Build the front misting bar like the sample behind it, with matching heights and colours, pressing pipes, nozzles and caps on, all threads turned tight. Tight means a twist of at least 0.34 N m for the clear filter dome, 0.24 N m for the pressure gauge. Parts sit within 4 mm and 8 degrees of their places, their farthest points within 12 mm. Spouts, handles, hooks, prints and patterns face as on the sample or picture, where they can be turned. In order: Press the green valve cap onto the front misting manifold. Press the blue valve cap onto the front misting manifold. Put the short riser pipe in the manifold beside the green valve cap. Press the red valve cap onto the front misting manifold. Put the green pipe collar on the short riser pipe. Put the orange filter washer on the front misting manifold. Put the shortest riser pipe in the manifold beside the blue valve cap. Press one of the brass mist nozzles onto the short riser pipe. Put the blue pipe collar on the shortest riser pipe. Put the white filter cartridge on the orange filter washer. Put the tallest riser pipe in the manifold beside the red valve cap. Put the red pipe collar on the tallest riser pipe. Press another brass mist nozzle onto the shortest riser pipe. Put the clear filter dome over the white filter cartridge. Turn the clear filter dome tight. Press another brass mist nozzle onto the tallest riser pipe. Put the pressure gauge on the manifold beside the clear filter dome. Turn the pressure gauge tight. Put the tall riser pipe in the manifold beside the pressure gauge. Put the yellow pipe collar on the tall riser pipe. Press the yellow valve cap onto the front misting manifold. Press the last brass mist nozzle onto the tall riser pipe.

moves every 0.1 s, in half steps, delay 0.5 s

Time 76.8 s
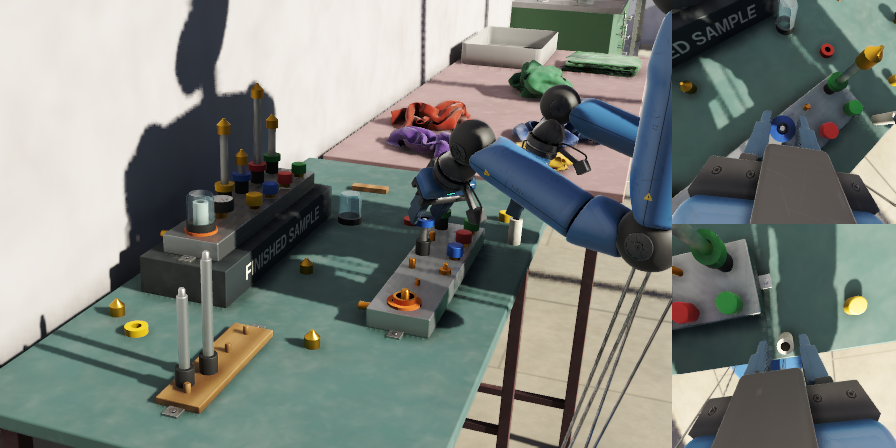C520 R595642672474596509534500594041e685602641 L545633635476577560593500537035e618607550

hold
hold
L499498501
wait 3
R501512499 L500512500
R501524499 L500524500
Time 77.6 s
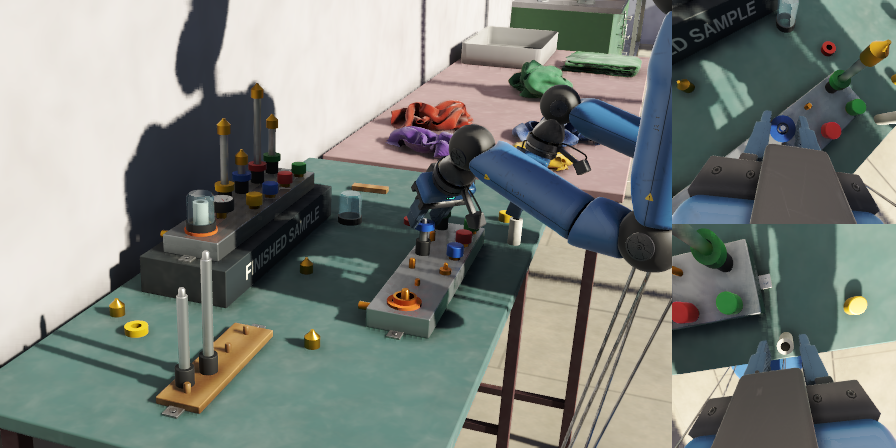C520 R595642672474596509534500594041e685602641 L545634635476577560593500537035e619607549

R500536500 L500526500
R499542501 L500522500
R500536500 L500514500
R500524500
hold
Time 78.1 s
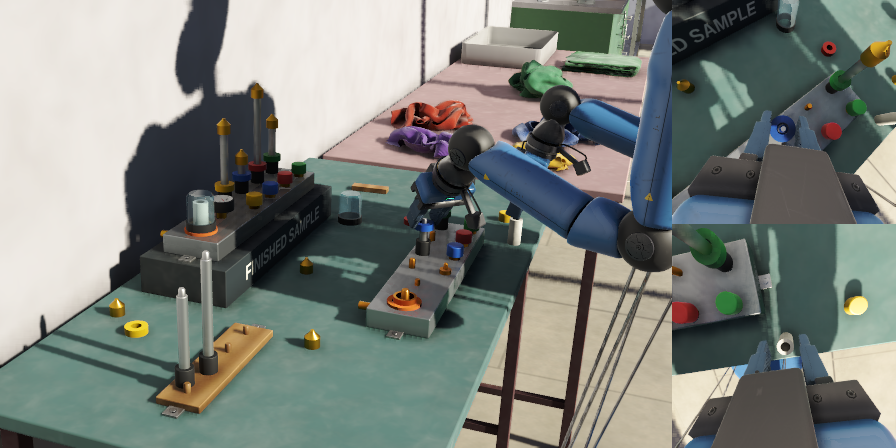C520 R595643671474596509534500594041e685602641 L545635635476577560593500537035e618607550

R500502500
hold
R503500500500500500460 L500498500500500500511
R501500501500500500460
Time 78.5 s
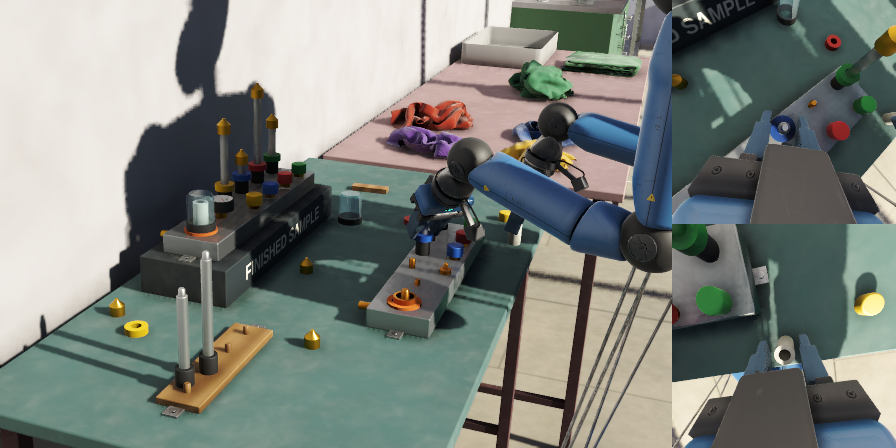C520 R595651671474596509534500594041e686601641 L545640635476577560593500537035e619607549

R500500500500500500460
R500500500500500500467
hold
hold
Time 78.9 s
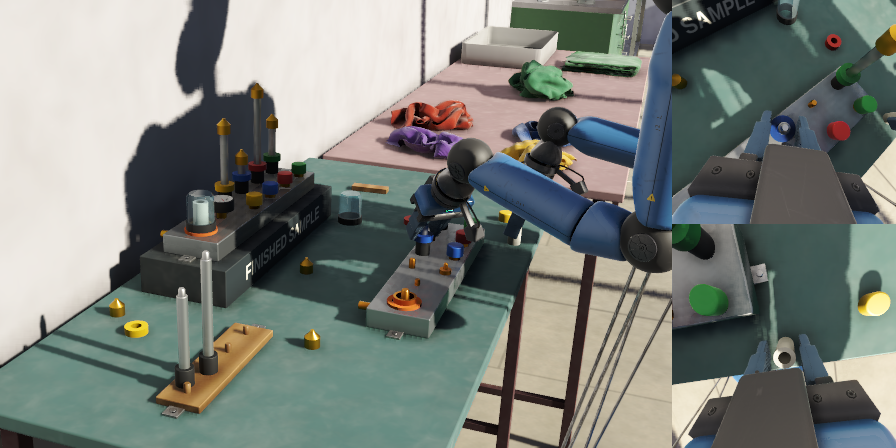C520 R595652671474596509534500594041e686601641 L545640635476577560593500537035e619607549

R503494497 L503494497
R507482493500496500500 L503482494
R506466478500488500500 L506466478500494500500
R500452455500476500500 L510452453499486499500
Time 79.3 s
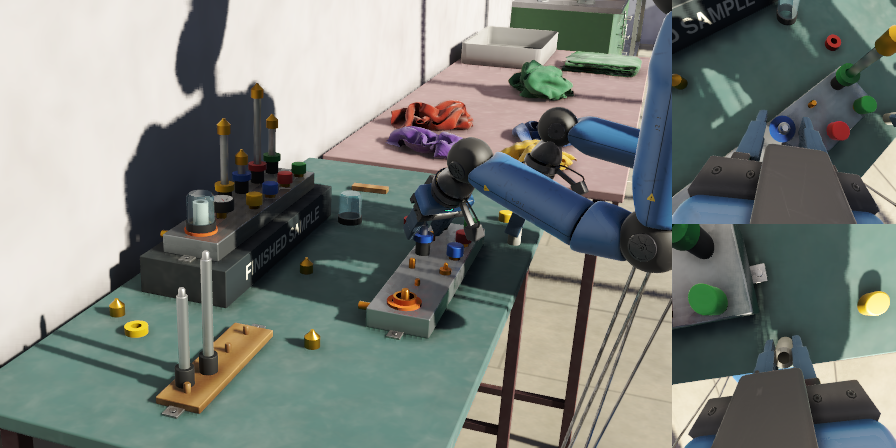C520 R595652672474596509534500594023e686601641 L545640635476577560593500537046e619607549

R488448433500468500500 L505442432496478499500
R470452419499466499500 L489440420496472499500
R455458416499464499500 L467444417497466497500
R443466417499462499500 L449454419496464496500
R438472417499462499500 L435464423494462495500
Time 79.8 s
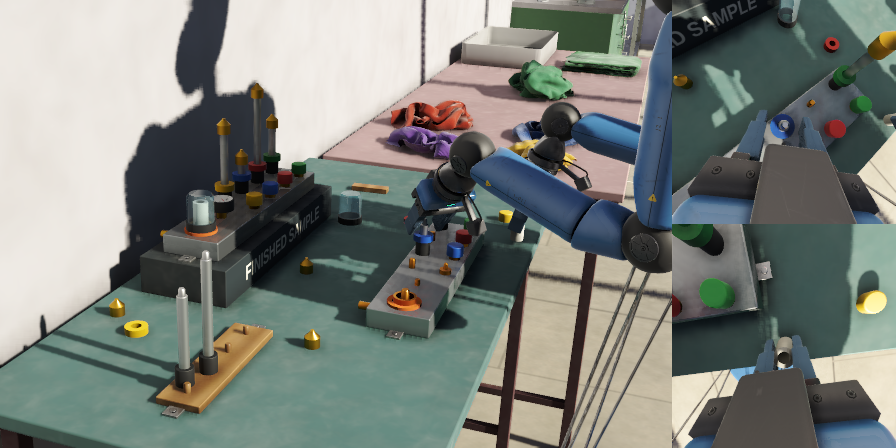C520 R596649669474596508530500595023e688600641 L546636633475577559592500539046e620607548

R436474416500464500500 L427470426496462496500
R437476414499464501500 L421474426496462496500
R437478414499464501500 L420478428496462496500
R436482418499464501500 L420480428496464496485
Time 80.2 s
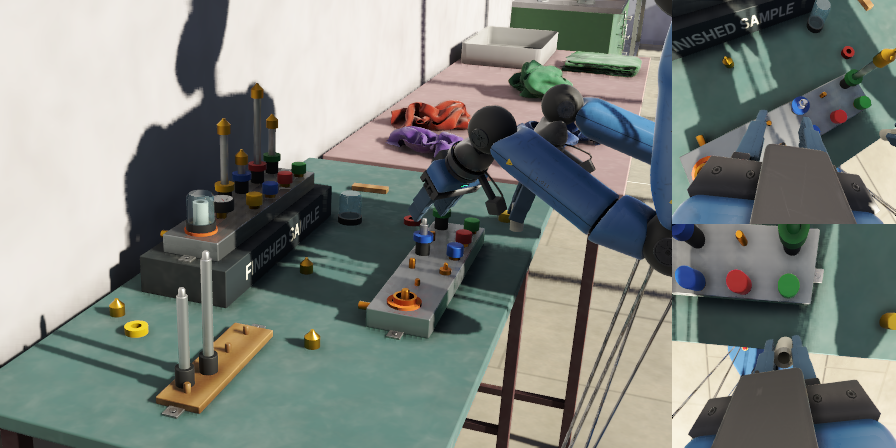C520 R591638653473596502505499600023e683603651 L544623616465578551582500557046e625607545

R433484419499462501500 L418482426494464495500
R435488417497462500500 L418482426495462493500
R436492418497464500500 L418482426497462494500
R436496418499464501500 L420482425497464494500
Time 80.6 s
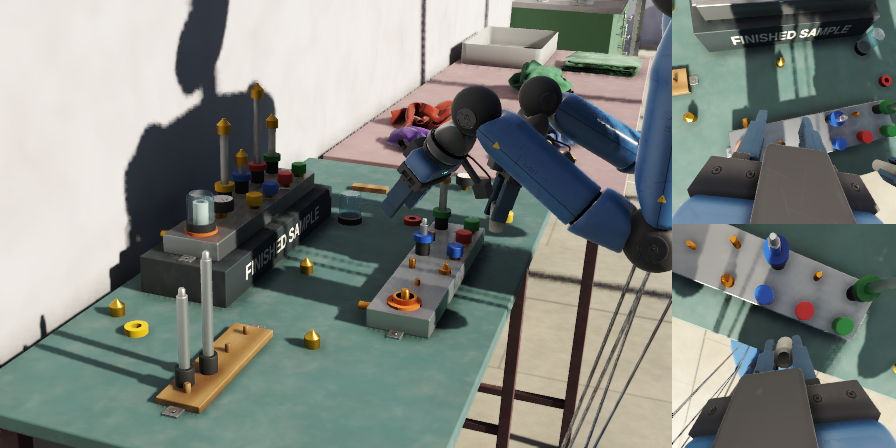C520 R577632634474596494477499597023e664607653 L528616600455581537563499578046e618607550

R438498417499464501500 L422484425498464493500
R439504418499464501500 L424484423500462494500
R439508418500464500500 L425484422498462496500
R441514420500464500500 L427484423498464493500
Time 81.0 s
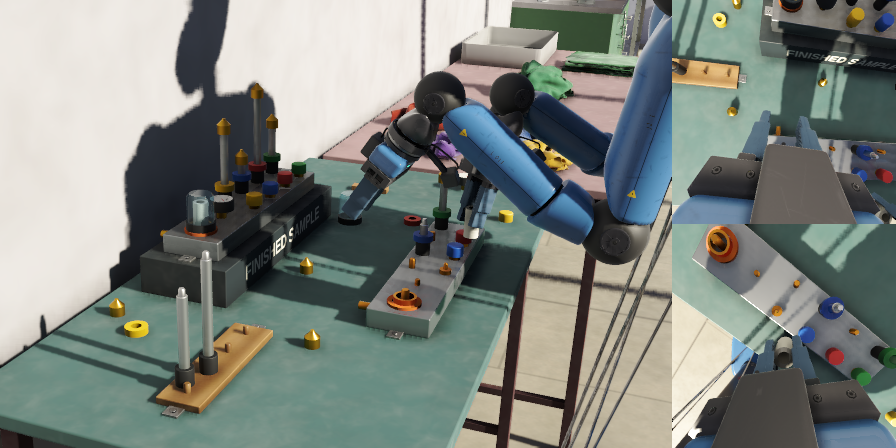C520 R562629616476596486451500587023e645607648 L510612584451584521539500592031e604606554

R442522421500464500500 L428484424500464494500
R453526433499470501500 L431486422500464494500
R468522455499480501500 L434488421500464494500
R482514475499488501500 L436490421501464496500
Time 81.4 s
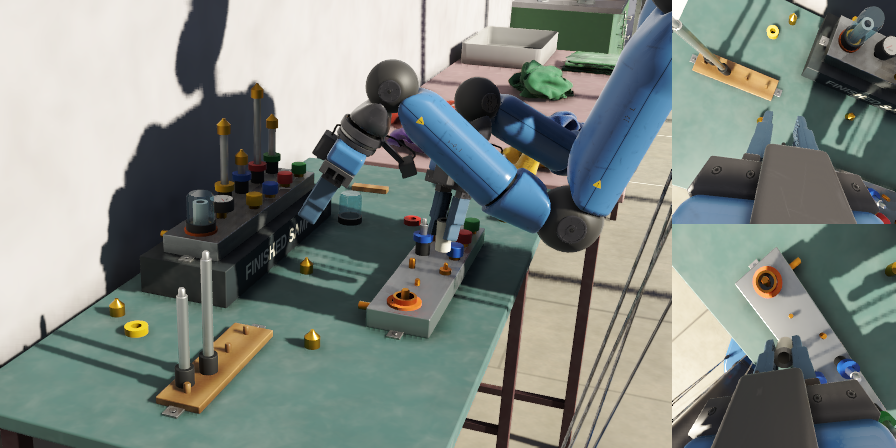C520 R548629598481596480429500570023e628602639 L492609567451587506511499599031e587602554

R494506492 L439494424501464496500
L447500436501470496500
L461504454501478499500
L476506476500488500500
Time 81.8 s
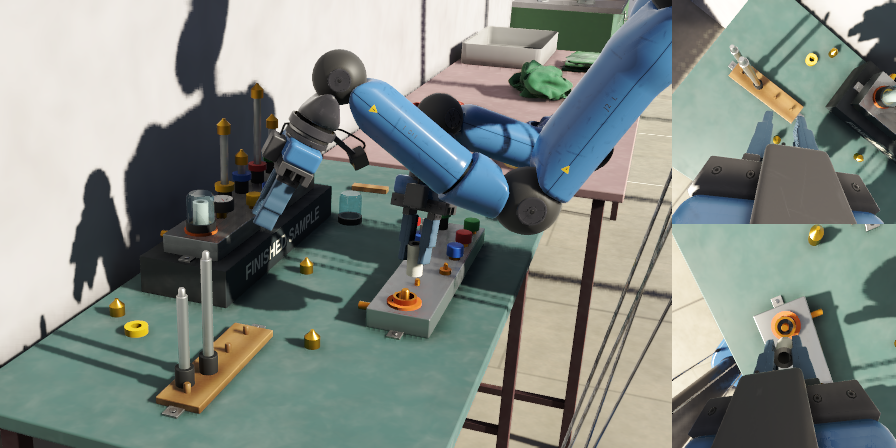C520 R536633581487596476413500549023e613594630 L476606550456589493483500599031e571594552

L491504492
L500500500
hold
hold
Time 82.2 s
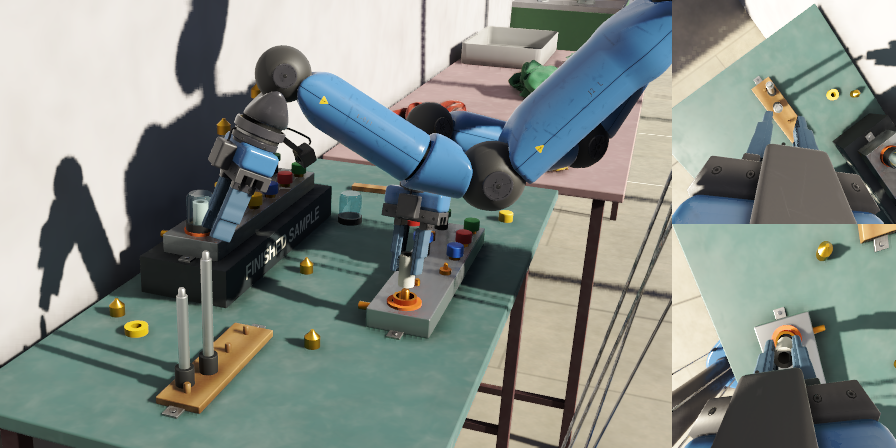C520 R533635578488596475410500544023e611592628 L462605534463591483458500591031e557584547

hold
R500506500
R499514501
R500516500
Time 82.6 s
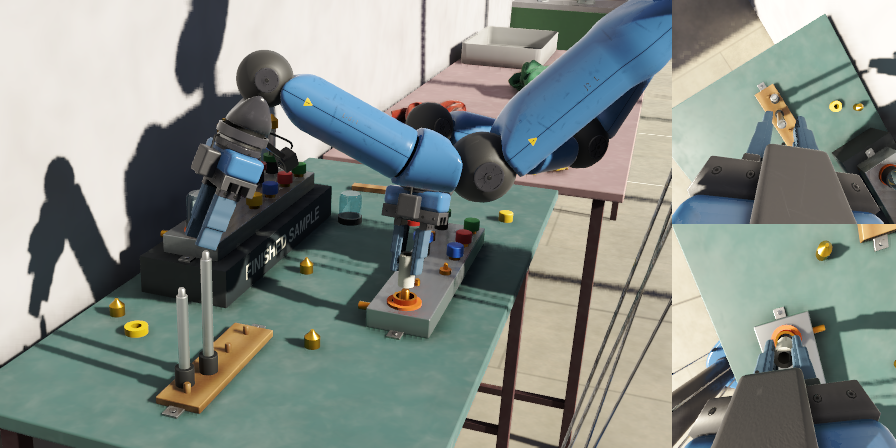C520 R533636578488596475410500544023e611592629 L459606530464591481453500588031e554581546

R500516500
hold
hold
R500500500
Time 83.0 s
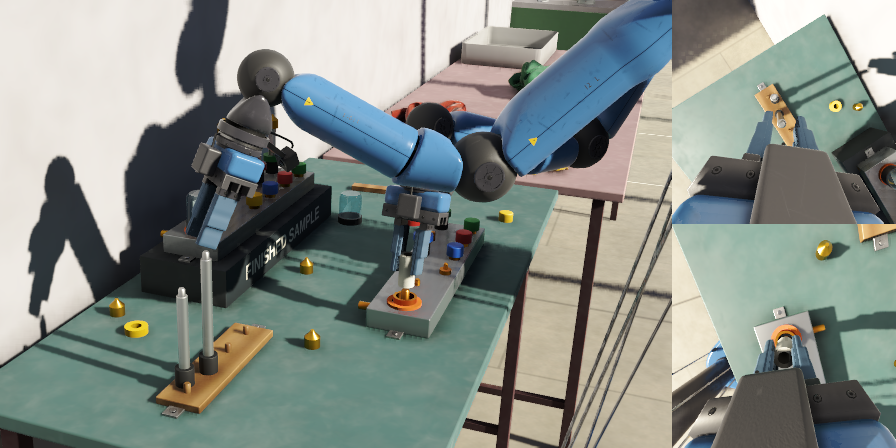C520 R533636578488596475410500544023e611592629 L459605530464591481454500589031e554581546

hold
L500502500
R500508500 L500510500
R500516500 L503524500
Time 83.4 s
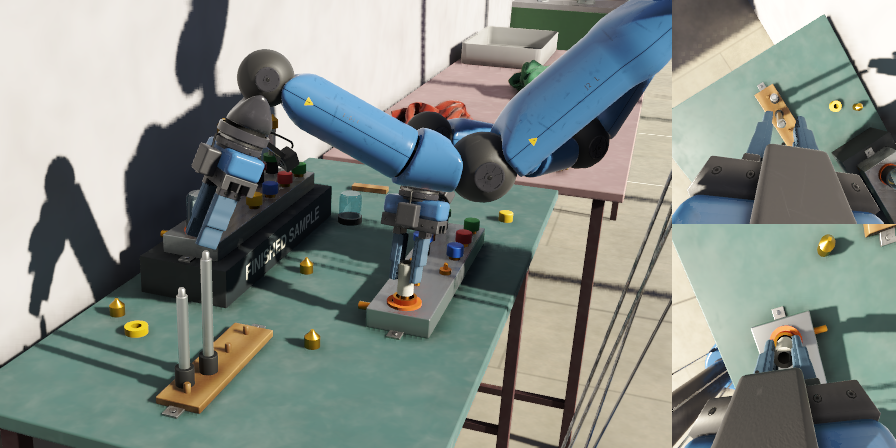C520 R533639578488596475410500544023e611593629 L459605531464591481454500589031e554581546

R500520500 L503542500
R501518501 L500558500
R501510501 L500556500
R500502500 L500548500
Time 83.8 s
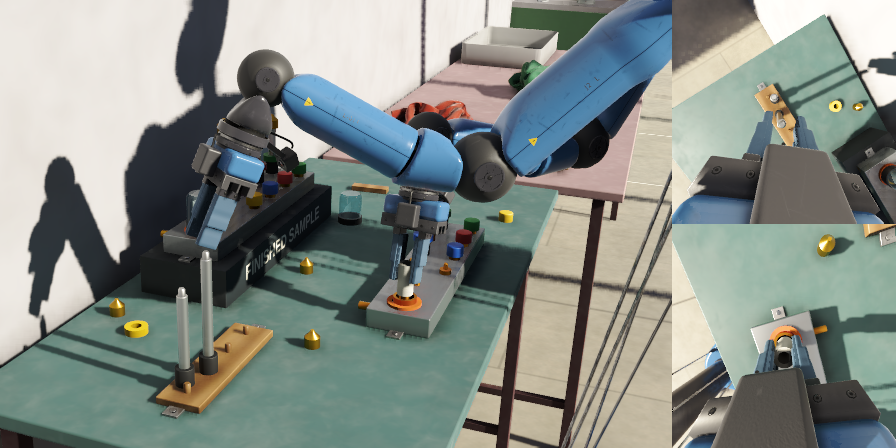C520 R533639578488596475410500544023e611593629 L459606531464591481454500589031e554581546

L500534500
L500522500
L501510501
hold
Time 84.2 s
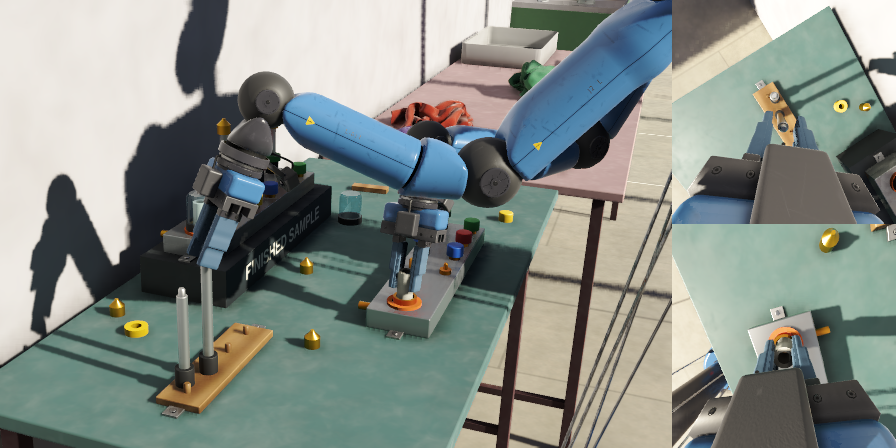C520 R533643578488596475410500544023e612593629 L459615530464591481454500589031e557584546

hold
R500500500500500500512 L501498499500498500469
hold
L500500500
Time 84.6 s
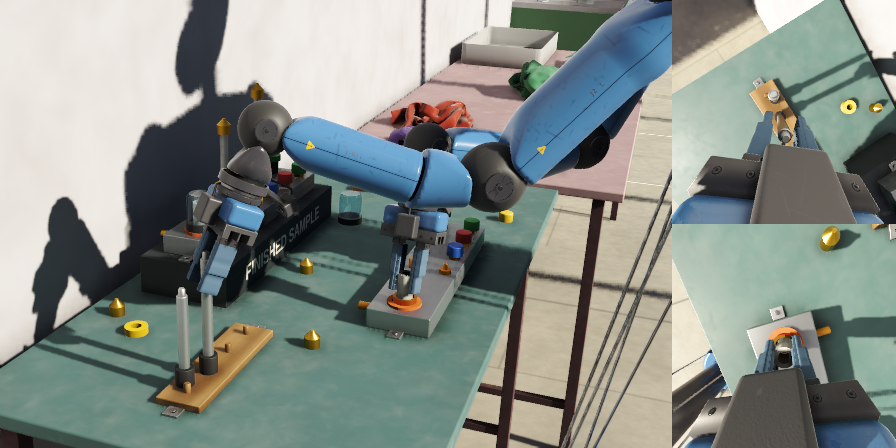C520 R533644578488596475410500544023e612593629 L459623530464591481454500589031e558585546

hold
hold
L500498500
R503496500 L500496500
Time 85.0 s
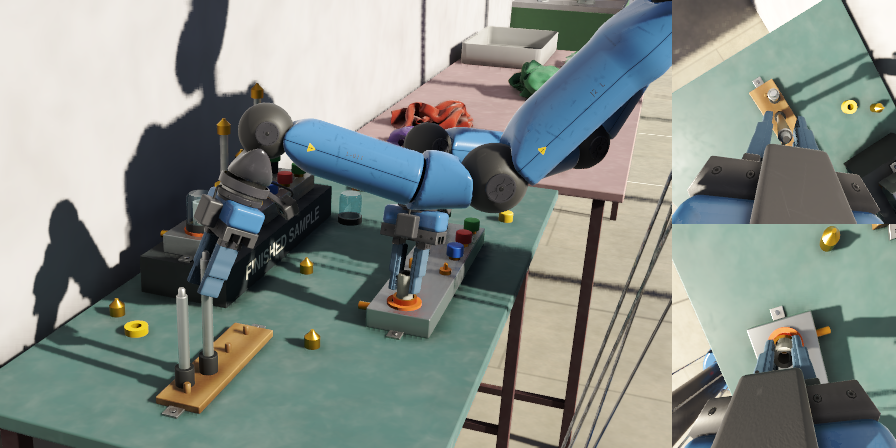C520 R533644578488596475410500544023e612593629 L459623530464591481453500588031e559585546

R503490503 L500482500
R506484508 L503468503500502500500
R514484526500504500500 L509466517500508500500
R522486547499510501500 L519468536500514500500
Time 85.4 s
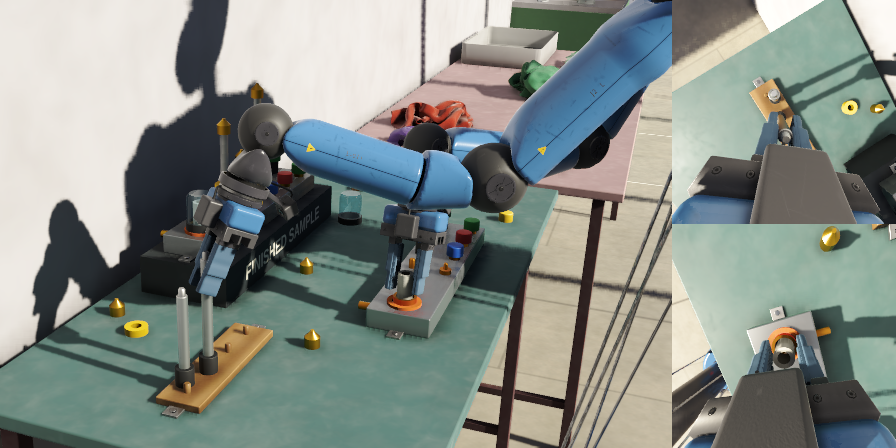C520 R533644578488596475410500544035e611593629 L459623530464591481453500588019e559585546

R525484568494516503500 L533468562499524501500
R523478585493522505500 L543468584500532503500
R516472595493528505500 L549470595500536503500
R507468597492532506500 L549474598499536501500
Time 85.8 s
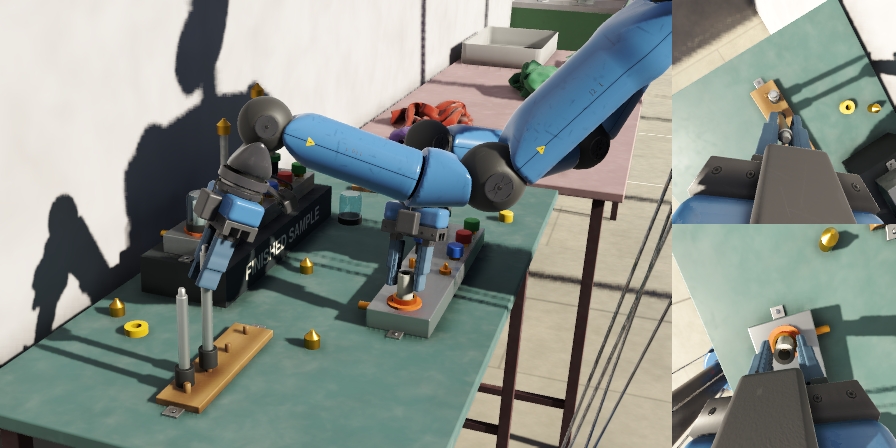C520 R534642579488596475410500544035e612593629 L459620531464591481453500588019e558585546

R495466595492534506500 L548478597500536500500
R489466593492536506500 L548478597500536500500
R486468593493536507500 L549482598501536501500
R484470596496534507517 L551486599501538501500
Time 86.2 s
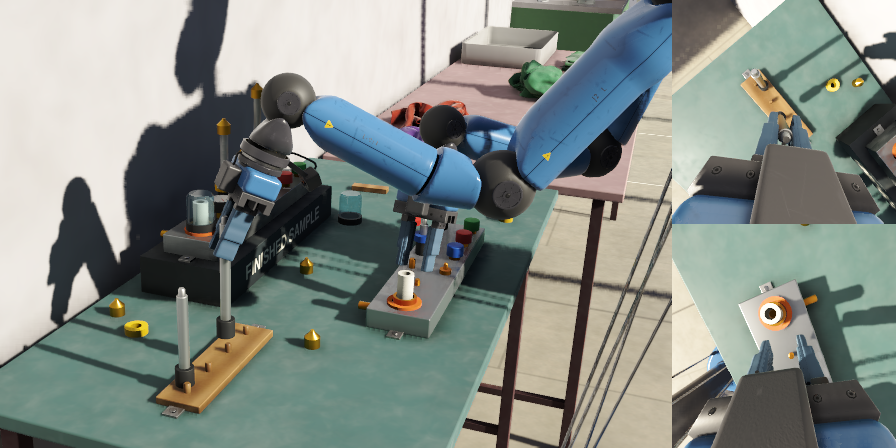C520 R539638593482595474416500555035e621600638 L466613543460591487469500595019e564589550

R481474599496534507500 L553488599500538500500
R481476602496536507500 L556490599500536500500
R484484604498536509500 L556494599501536499500
R487492607498534509500 L556498596501536499500
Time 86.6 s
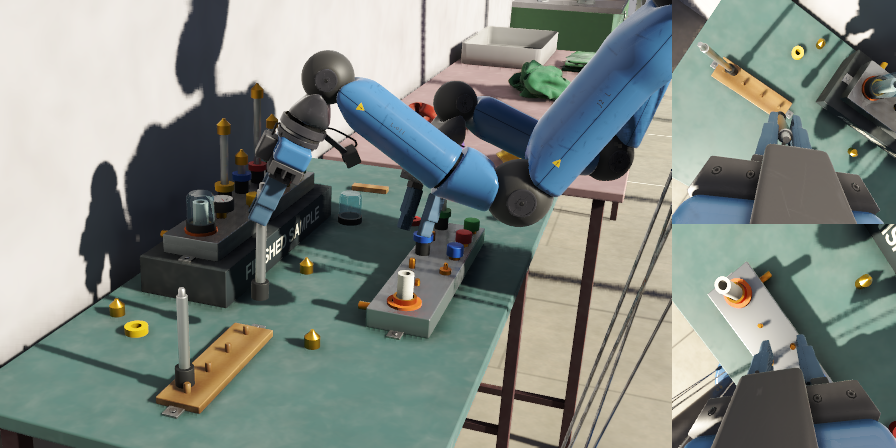C520 R539631614471592473433500574035e629603646 L477608564457590498497500600019e571594556

R489500608499534507500 L557500595500536500500
R491506605499536507500 L560502595500536500500
R497516602498536509500 L562504593500536497500
R502524599499536510500 L564504590500536497500
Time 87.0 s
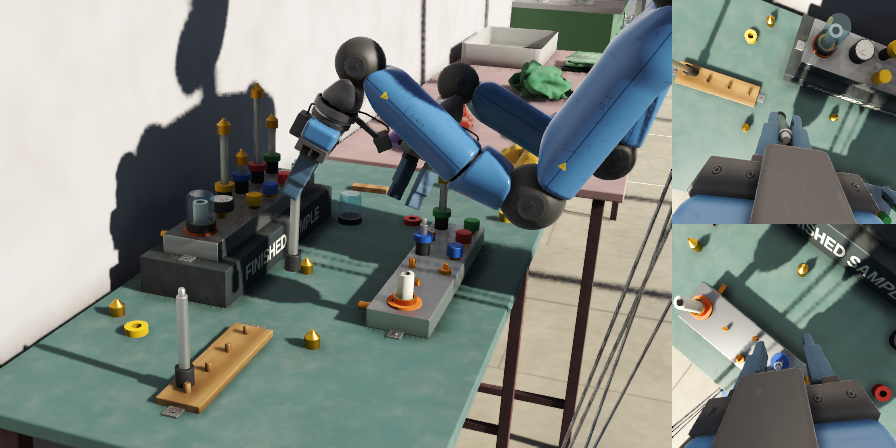C520 R535625636459589479455500590052e632604650 L489605586458590510525500597019e577597562

R506530595502536510500 L568504588500536500500
R512536589502534510500 L570504587500534500500
R519544584502534510500 L574504585500534497500
R524550581503534511500 L578504581500534497500
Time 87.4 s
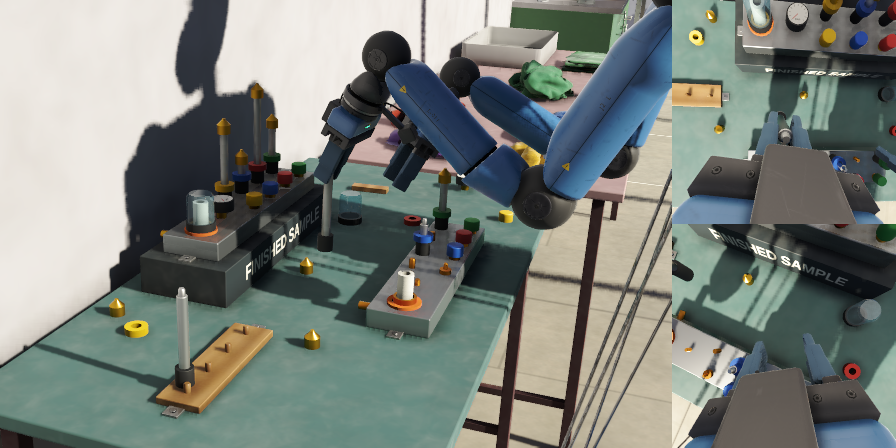C520 R533624660450586490481500598052e635605654 L502605607463590521550500587019e583598567

R532562566503532511500 L582506574500534500500
R539570549503528508500 L586506569500532500500
R537558525503518506500 L589510559499528499500
R529538504 L589512548499524499500
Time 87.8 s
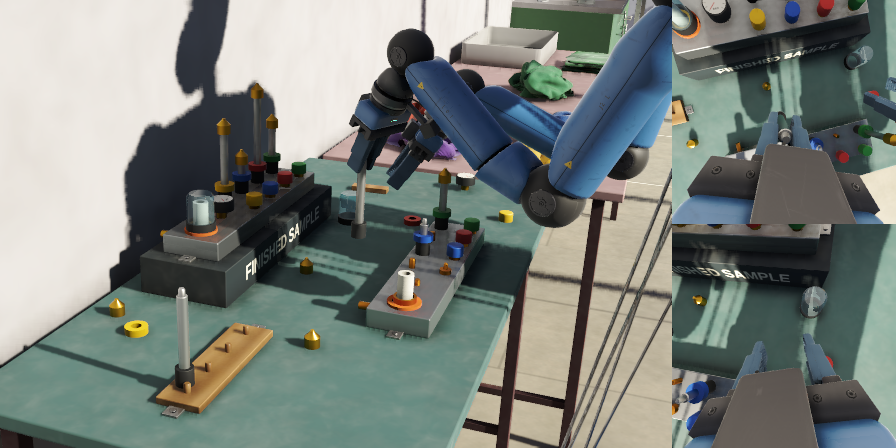C520 R534631681443582504508500600052e640606656 L517606627470591530572501570019e587599572

R515518498501502501500 L571512532501516499500
L548510516501508499500
L522506506
R499500499 L504502501500502500500
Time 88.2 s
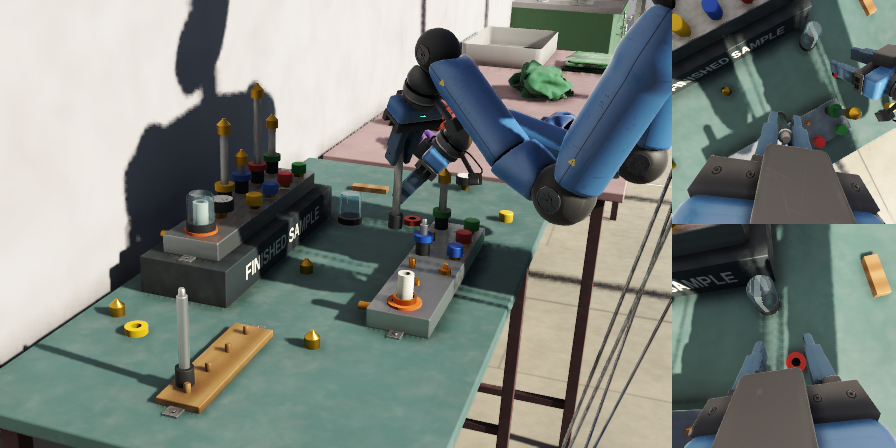C520 R541644696440578520531500595052e649607654 L535608644479591535587500549019e593600576

L500500500
hold
L501500499
L501506499
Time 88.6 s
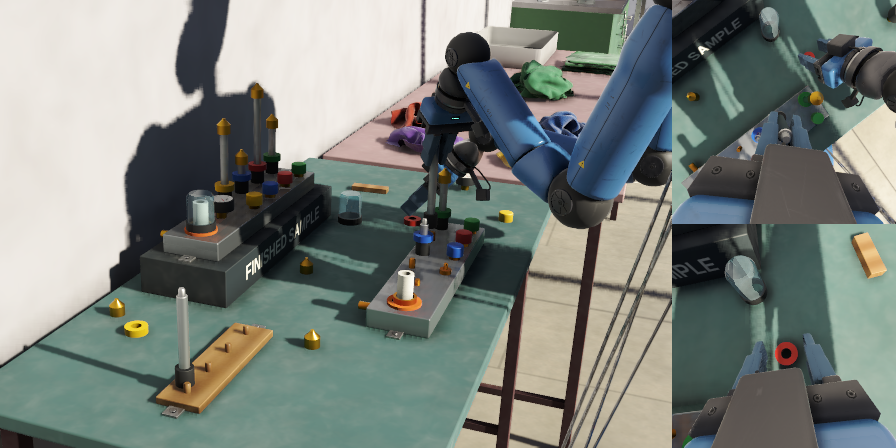C520 R545649697439576522534500594052e654607652 L551611652485591537593500538019e599601576

L500512497
L499514499
L500512500
L500514500
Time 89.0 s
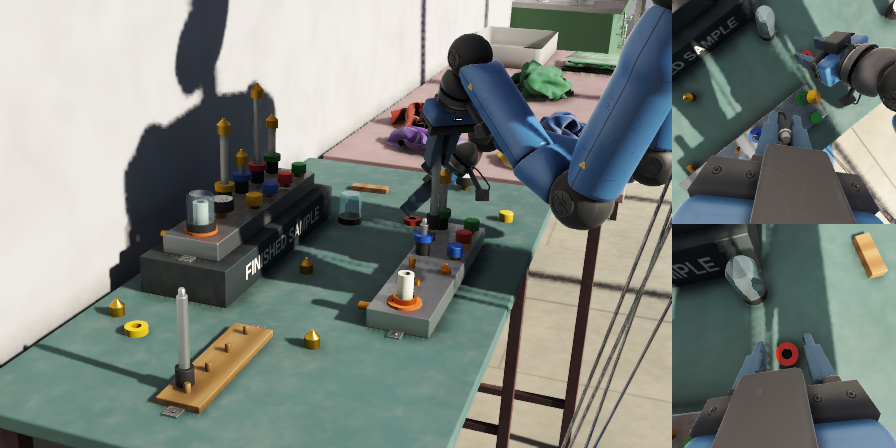C520 R545650697440576522534500594052e653607652 L551611652485591538593500537019e599601576

L500516500
L501516499
L501516499
L500520500
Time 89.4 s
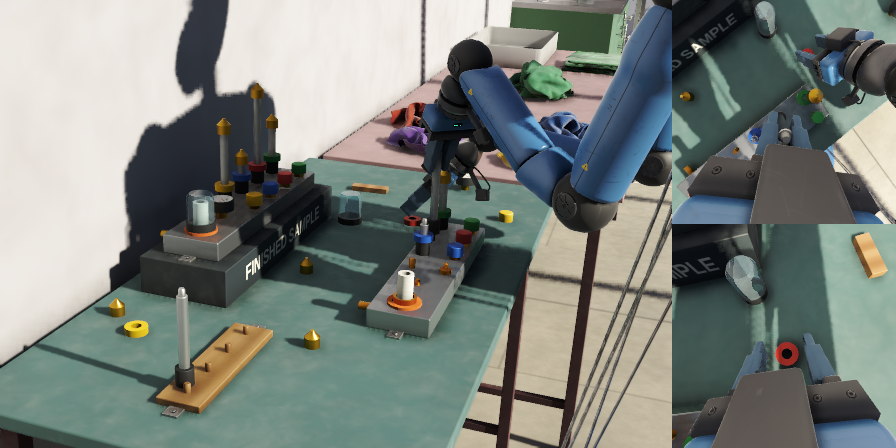C520 R545650697440576522534500594052e653607652 L551614652485591538593500537019e600602575

L500530500
L501540499
L500546497
L499548499
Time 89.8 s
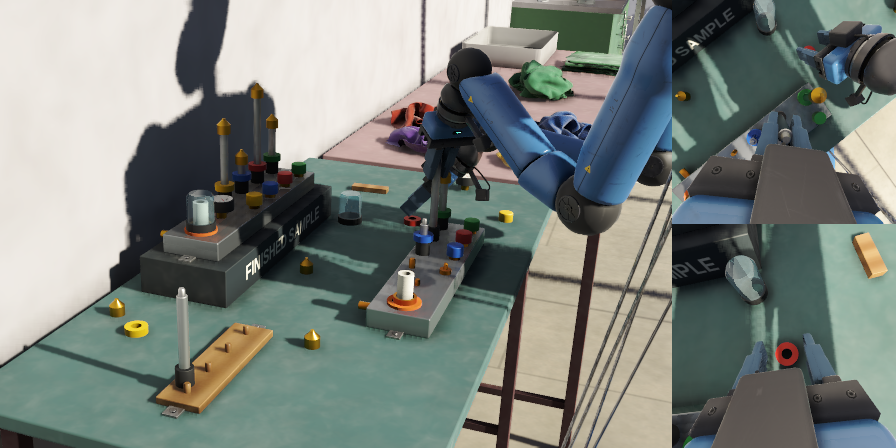C520 R545650697440576522534500594052e653607652 L551617652485591538593500537019e601603573

R494506503 L500544497
R496514502 L501530496
R496524502 L501514496
R496528502 L500504497
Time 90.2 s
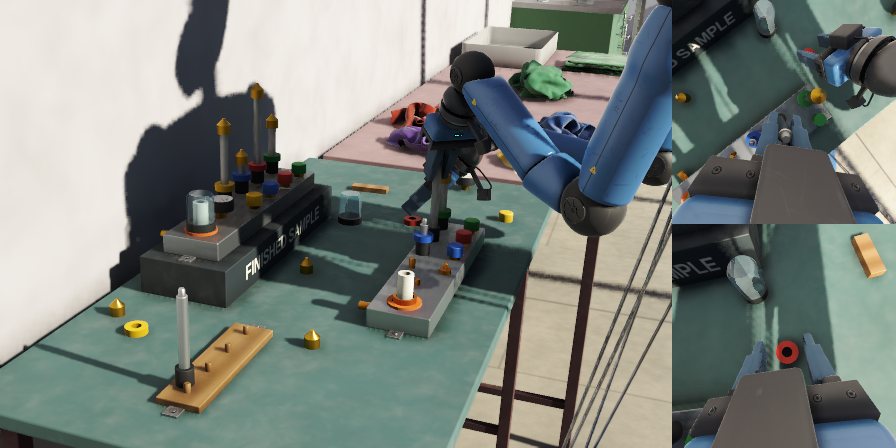C520 R545649696439576522534500594052e653607652 L552618652483590540593501537019e602603572

R499524501 L501494499
R501512499 L501492499
hold
hold
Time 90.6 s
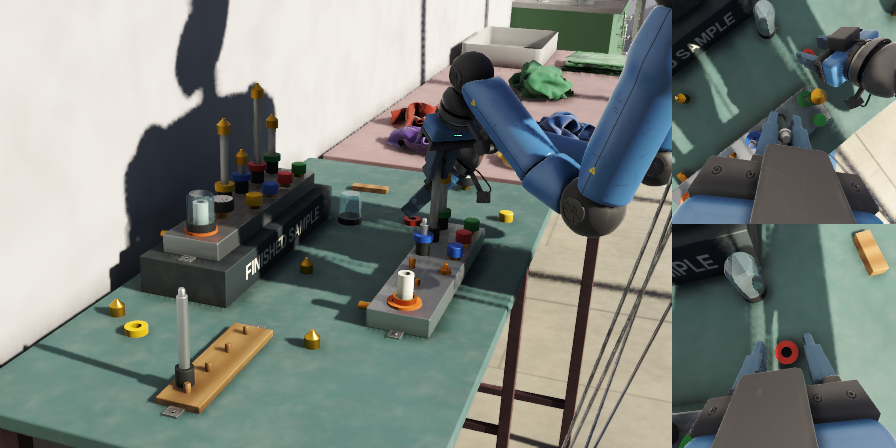C520 R545651697439576522534500594052e654607652 L551618652484590540593501537019e602603572

hold
R500500500 L500494500
R500500500500500500469 L500498500500500500510
L500498500500500500507
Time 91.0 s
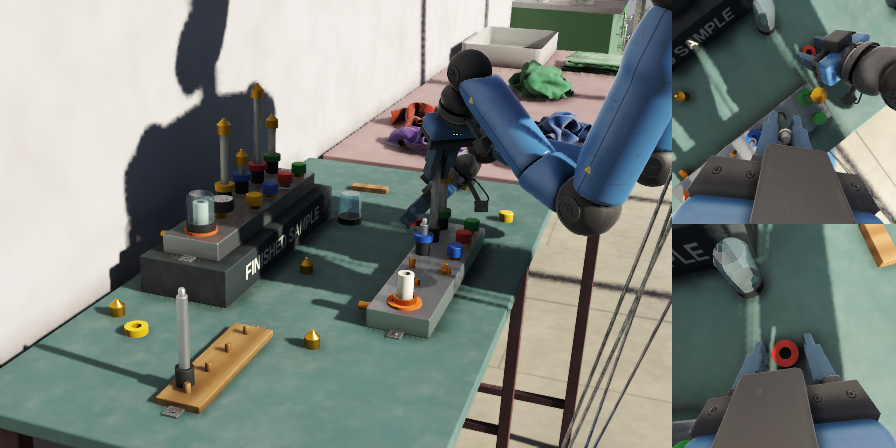C520 R545656697440577522534500594052e654607652 L552618652485591537593500537019e601603573

hold
hold
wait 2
R500498500 L500500497
R501484501 L503494494
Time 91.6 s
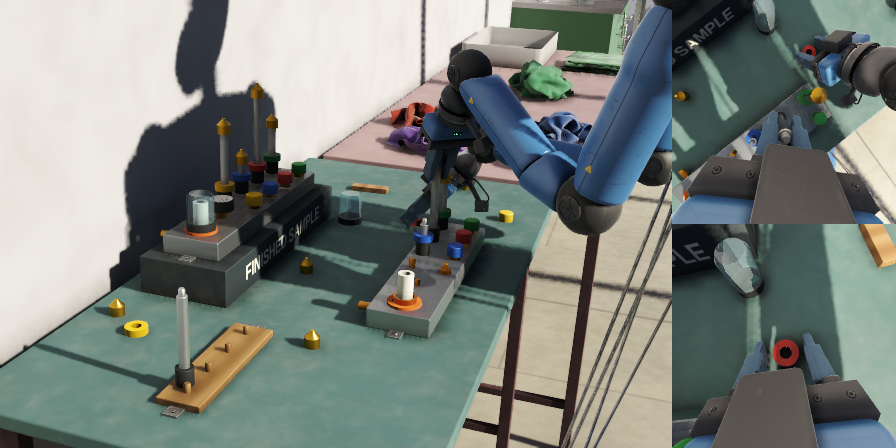C520 R545655697440577522534500594044e653607652 L551617652485591538593500537025e601603573

R503466500 L504486490
R507440495499496501500 L510490474500498500500
R509418487500494503500 L513502453
R510408477501492501500 L498514436500494500500
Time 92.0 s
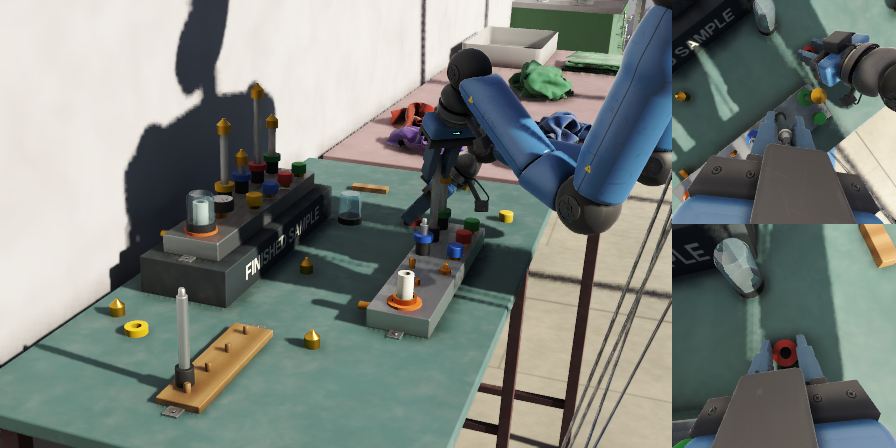C520 R545655697440577522534500594034e653607652 L551617652485591537593500537026e601603573

R510406468501490501500 L477522430499488499500
R508410461500490503500 L442530445497482497500
R505412456500488503500 L412538461494478497516
R503416452500486503500 L398542476493474496500
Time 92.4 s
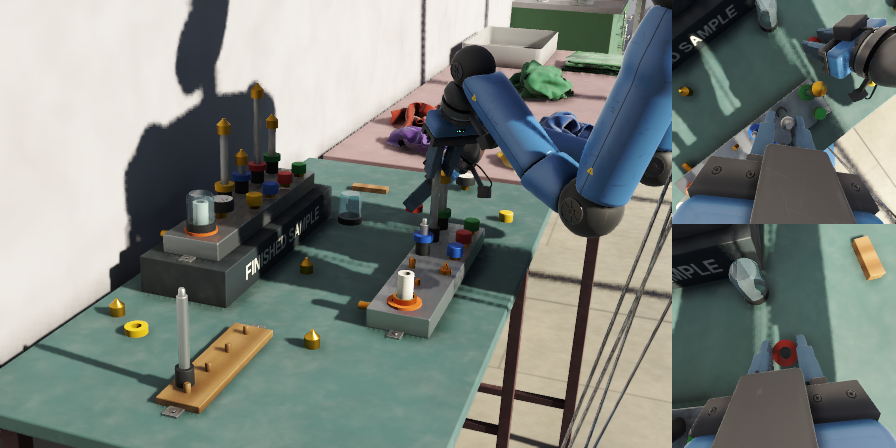C520 R546645696439576521533500595034e654607652 L553616648485591537593500538026e602603572

R503420446500486503500 L397544483493470496500
R502424438500484500500 L400546485491468495500
R502426429500484497500 L402548487491466495500
R500434422498484496500 L400550488494464495500
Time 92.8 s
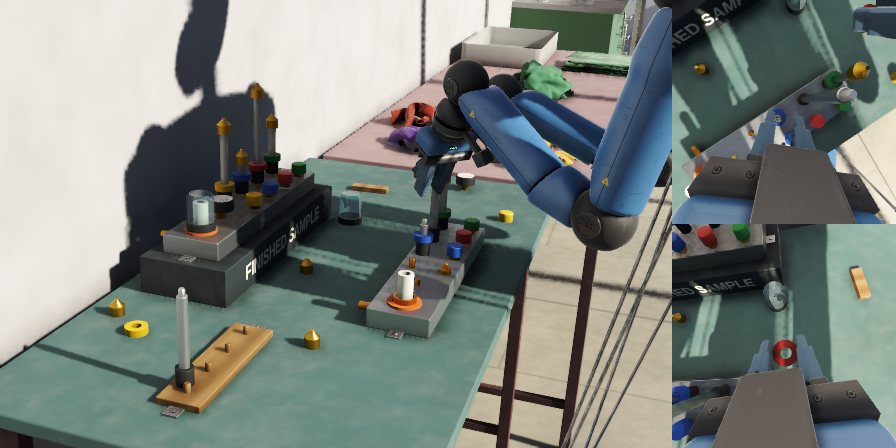C520 R548625688436575517526500597034e656607651 L544621634482592534588499547026e605605564

R500446419498484496500 L402552490496466496500
R503466416498488496500 L403550494497470497500
R506486416498492496500 L408548498499476499500
R506502433 L429538498499486501500
